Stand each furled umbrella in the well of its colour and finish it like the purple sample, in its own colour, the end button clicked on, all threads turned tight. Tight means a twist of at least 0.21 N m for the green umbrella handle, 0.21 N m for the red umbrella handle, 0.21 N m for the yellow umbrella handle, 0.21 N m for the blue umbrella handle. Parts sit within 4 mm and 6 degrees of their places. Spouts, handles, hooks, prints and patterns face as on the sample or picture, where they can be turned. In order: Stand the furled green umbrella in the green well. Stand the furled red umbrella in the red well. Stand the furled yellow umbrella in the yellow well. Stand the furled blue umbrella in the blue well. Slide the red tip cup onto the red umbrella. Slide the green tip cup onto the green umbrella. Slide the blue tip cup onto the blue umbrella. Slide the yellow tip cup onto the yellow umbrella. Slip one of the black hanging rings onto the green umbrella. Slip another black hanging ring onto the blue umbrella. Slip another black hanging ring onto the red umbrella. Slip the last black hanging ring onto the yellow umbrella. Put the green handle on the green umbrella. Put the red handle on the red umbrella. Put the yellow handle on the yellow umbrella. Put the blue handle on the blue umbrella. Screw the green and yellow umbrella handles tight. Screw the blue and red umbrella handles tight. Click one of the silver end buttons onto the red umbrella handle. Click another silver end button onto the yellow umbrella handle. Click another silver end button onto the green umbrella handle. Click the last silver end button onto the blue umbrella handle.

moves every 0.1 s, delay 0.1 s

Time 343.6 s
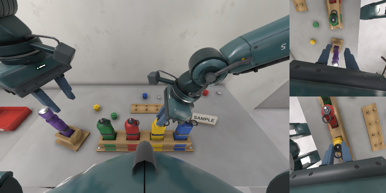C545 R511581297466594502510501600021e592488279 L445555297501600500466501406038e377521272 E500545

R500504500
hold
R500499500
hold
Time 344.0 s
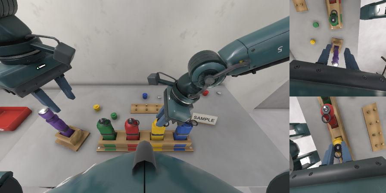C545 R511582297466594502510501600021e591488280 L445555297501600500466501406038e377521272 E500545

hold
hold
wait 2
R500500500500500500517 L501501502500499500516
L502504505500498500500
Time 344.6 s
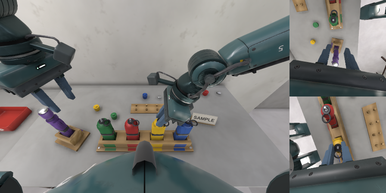C545 R511581297466594502510501600021e591488280 L445555297501600500466501406038e377521272 E500545

L506513516500493500500
L510524527500486500500
R500495500 L514534537500478500500
R501490501 L516541541500471500500
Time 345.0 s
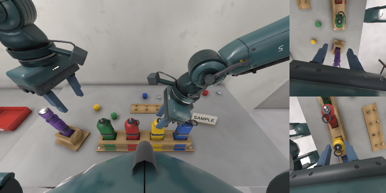C545 R511581297466594502510501600038e591488280 L448561303501600500476500403054e379522276 E500545

R506488505500501500500 L516546541501467500500
R512490511500503500517 L515549539501465500500e518512524
R526495523500506500500 L513552535501465500500e518514522
R539501536501509499500 L512555531501465500500e517517520
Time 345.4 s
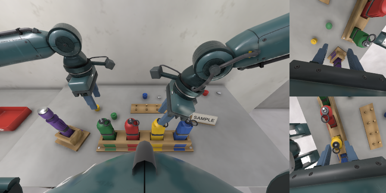C545 R514577299466594503512501599042e595488277 L454579319501600500520500402054e386527287 E500545

R547506542501511499500 L510557525501468499500
R549507544501513499500 L507556519501472499500
R549509543501514500500e527524492 L504544511500480499500
R548510543501515500500e529536496 L502531505500488500500
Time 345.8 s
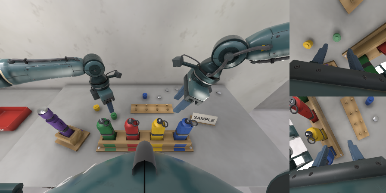C545 R531578315468594509526500596055e607495273 L459602330501600500561499421054e393536294 E500545

R548512544502516500500e529544498 L501517502501494500500
R548513544502517500500e525545499 L500509501501497500500
R549514543502517500500e518538499 L499503501
R549514543502517501500e512530499 L500501500
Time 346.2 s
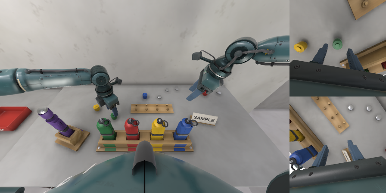C545 R551583333470594518547498588055e619512271 L459611331501600500570499429054e394540295 E500545

R547515543502516502500e506521501
R546516543502516502500
R547518543503516502500
R546519542503515502500
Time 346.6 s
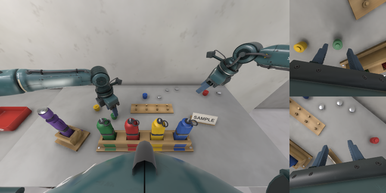C545 R571590351473593526566498575055e622522272 L459611331501600501570500429054e394540295 E500545

R545522542503514503500
R542524541502513503500
R540529538502512503500
R534531533503510502500
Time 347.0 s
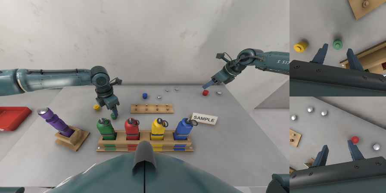C545 R590599368476591534580499560055e619528278 L459611331501600501570500429054e394540295 E500545

R522528522502507501500
R510520512502504501500
R502511505
R500506502
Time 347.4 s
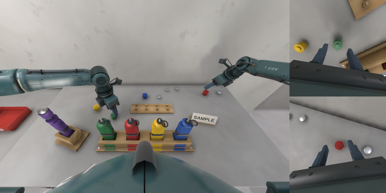C545 R601610377478590538586500551055e615536285 L459611331501600501570500429054e394540295 E500545

hold
hold
hold
L500507500
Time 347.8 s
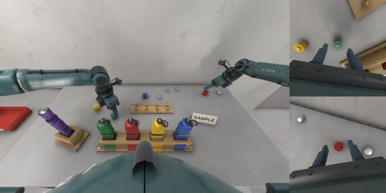C545 R601612378478589539586500550055e615537285 L459611331501600501570500429054e394540295 E500545

L500514500
L500521500499499500500
L500522500
L500520500
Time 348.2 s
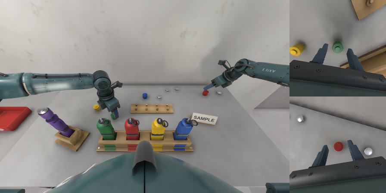C545 R601612378478589539586500550055e615537285 L459617331501600500571499429054e395543296 E500545

L500514500500500500460
L499507500500500500460
L500502500501500500460
L500500500501500500460
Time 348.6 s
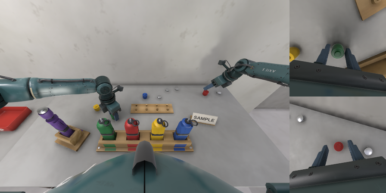C545 R601612378478589539586500550055e615537285 L459622331501600500571499430038e396546296 E500545

L500499500500500500467
hold
hold
L500494500
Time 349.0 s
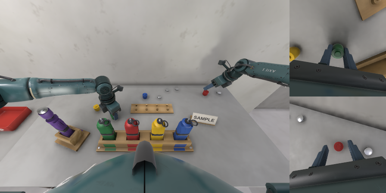C545 R601612378478589539586500550055e615537285 L459622331501600500571499430030e395546296 E500545

L500486500e499490500
L500472498500497500500
L501461494500493500500
R500500500 L502451487500489500500
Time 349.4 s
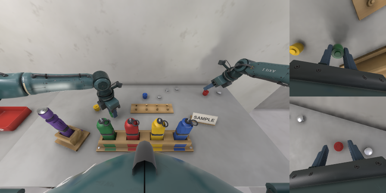C545 R601612378478589539586500550055e615537285 L459614331501600500573499432030e395542295 E500545

L503446481500486500500
L504447475499484500500e492473491
L504448470499483500500
L505451465499484500500
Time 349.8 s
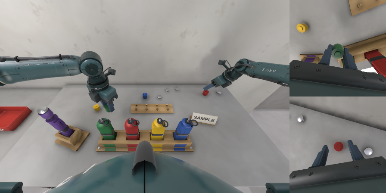C545 R601612378478589539586500550055e615537285 L460592322501600500585499448030e391533292 E500545

L505454462499484500500
L505459460499485500500
L506464459500487500500
L505478468500492500500
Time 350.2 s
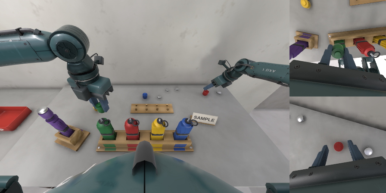C545 R601612378478589539586500550055e615537285 L463572304501600501595499470030e388522287 E500545

L503491480499496500500
L502500491499498500500
L501504497499499500500
hold
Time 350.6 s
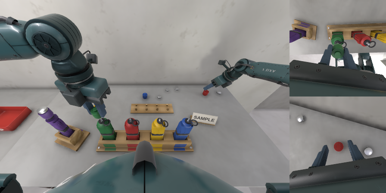C545 R601612378478589539586500550055e615537285 L463570299501600500597499474030e388520286 E500545

hold
L500500500
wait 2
L500502500
L500504500
L499506500
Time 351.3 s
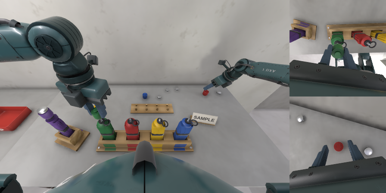C545 R601612378478589539586500550055e615537285 L463571299501600500597499474030e388521287 E500545

L500506500
L500505500
L500505500e500499500
L500505500
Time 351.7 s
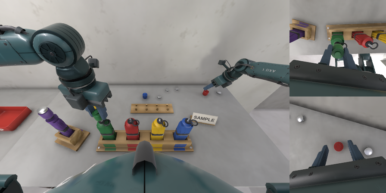C545 R601612378478589539586500550055e615537285 L463573299501600500597499474030e388522287 E500545

L500505500
L500504500
L500503500
L500502500
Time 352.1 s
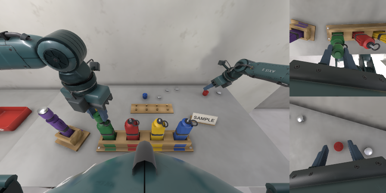C545 R601612378478589539586500550055e615537285 L463576299501600500596499474030e388522287 E500545

L500502500
hold
hold
R500507500 L500501500500500500518
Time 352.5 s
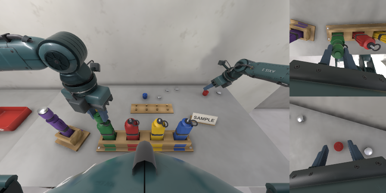C545 R601612378478589539586500550055e614537285 L463576299501600500597499474030e388522287 E500545

R499514501
R499520501 L500500500
R499522501 L500498500
R500520499 L500492500
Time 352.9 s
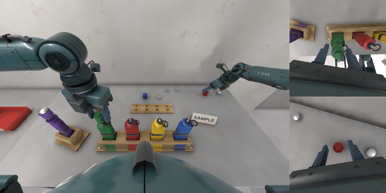C545 R600619378478589539586500550055e613541287 L463576298501600500596499474048e388522287 E500545

R500514500500500500460 L499486501
R500506500500500500460 L497478504500498500500
R500502500500500500460 L493475511500495500506
R500500500500500500460 L482484527500490500500
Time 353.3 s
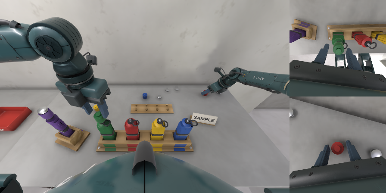C545 R600623378477589539586500550041e612543288 L462570300501600500597499476049e388520286 E500545

R500500500500500500463 L470499542500486500500
L464515550500483500500e488511490
L464525552500480500500
L465533550500478501500
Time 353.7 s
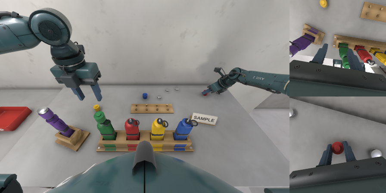C545 R600623378478589539586500550031e613543288 L451571317502600500600498496054e384523282 E500545

R500499500 L466539548501478501500
R500493500 L469545544501478501500
R499485499499499500500 L472551540501478500500
R493473494499496499500 L478556533501480500500e506519510
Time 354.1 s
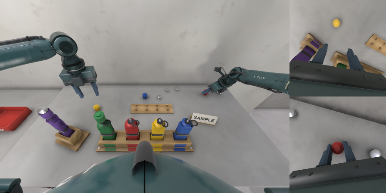C545 R600621378478589539586500551031e613543287 L437587337501600500596499528054e383530283 E500545

R484464488498492498500 L483557525501483501500e506520509
R471459480498488497500 L490547515501488501500
R461461473497485496500 L496533507501493500500
R453465467497482496500e506473487 L499519503501496500500
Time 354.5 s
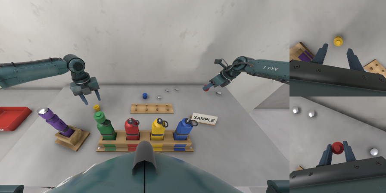C545 R592607372476591534579498561031e616534283 L431608346501600500588499548054e385538287 E500545

R451469465497481497500 L500510501
R449473464497479497500
R449476464497479497500 L501501500
R448477464497478498500
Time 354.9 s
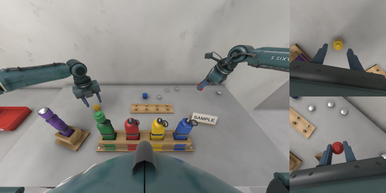C545 R572594358473593523559497581031e618524279 L431611346501600501587499550054e385540287 E500545

R447478463496477499500
R447480463497476500500
R447482463497476500500e488486509
R447482463498476501500e486486511
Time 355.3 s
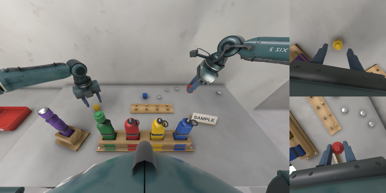C545 R547584340469595508526500597031e614518281 L431611346501600501587499550054e385540287 E500545

R447483463498477502500e484488513
R446483462498477503500
R445484462498477503500
R446485462499478504500
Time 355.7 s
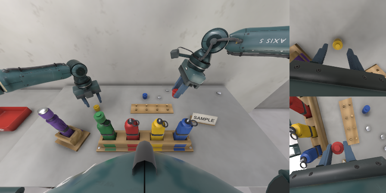C545 R528578327466594497497502600031e609514285 L431612346501600501587499550054e385540287 E500545

R446486462499479505500
R446487462499481505500
R446488462499482505500
R446490462499484505500
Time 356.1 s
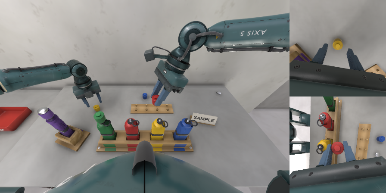C545 R505572311463592485468503595031e598511293 L431612346501600501587499550054e385540287 E500545

R450493465499486505500
R462497474500490504500
R476501484500494503500
R489504493
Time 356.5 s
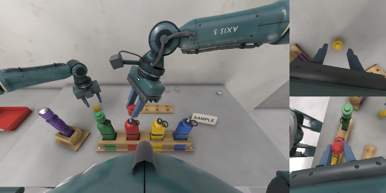C545 R487570298461589477451501587031e584509300 L431612346501600501587499550054e386540287 E500545

R496505498
R500503500500500500500
hold
hold
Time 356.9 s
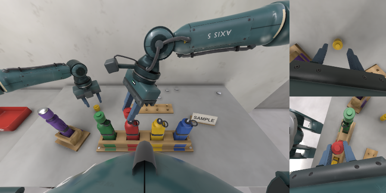C545 R485571297460589477450501587031e581510301 L431612346501600501587499550054e386540287 E500545

hold
R500501501
R500504501
R500505500
R500505500
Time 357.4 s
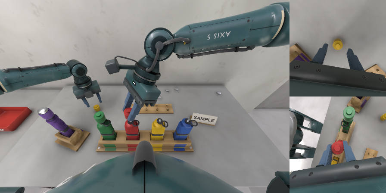C545 R486572297460589477450501587031e581510301 L431612346501600501587499550054e385540287 E500545

R500505500
R500506500
R500506500
R500505500
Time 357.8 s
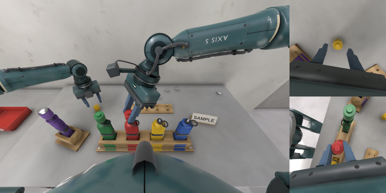C545 R486574297460589477450501587031e581511301 L431612346501600501587499550054e385540287 E500545

R500505499
R500504499
R500503500
R500502500
